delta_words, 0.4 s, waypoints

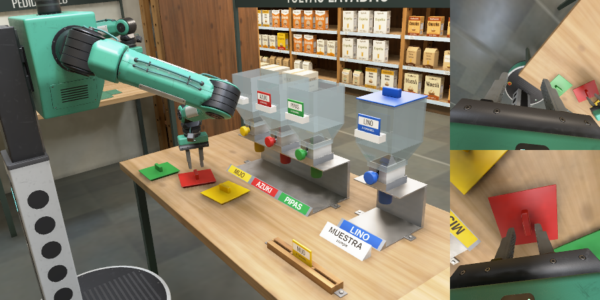R -164 644 1537, 1 100 0, -98 1 -21, 35. L -438 350 1923, 0 100 1, 86 0 -50, 60. Base. Camera 710, -3 36 93, 100 8 0

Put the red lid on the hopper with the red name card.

R left 2 down 39 cw 1 L right 0 B500500500
